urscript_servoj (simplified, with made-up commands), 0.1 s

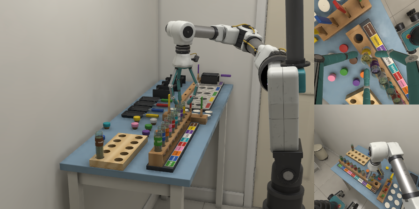R joints 122 70 -103 115 -77 97 108, 428 -289 984, 0 0 -100, -44 90 0, 45, tips 0 -29 199, 25 14 199, -25 15 199. Torso joints 273. Base. Camera 96 1334 1467, 25 -92 -29, -97 -26 0
servoj([2.1346, 1.2272, -1.7929, 2.0022, -1.3484, 1.6972, 1.8849])
rq_move(189)
set_thumb([0.000, -0.029, 0.199])
set_index([0.025, 0.014, 0.199])
set_middle([-0.025, 0.015, 0.199])
set_torso([0.273])
set_base([0.000, 0.000, 0.0000])

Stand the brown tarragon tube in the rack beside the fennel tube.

servoj([2.1503, 1.0985, -1.7670, 1.9372, -1.2989, 1.7131, 1.9480])
rq_move(184)
set_thumb([0.000, -0.031, 0.199])
set_index([0.027, 0.015, 0.199])
set_middle([-0.027, 0.016, 0.199])
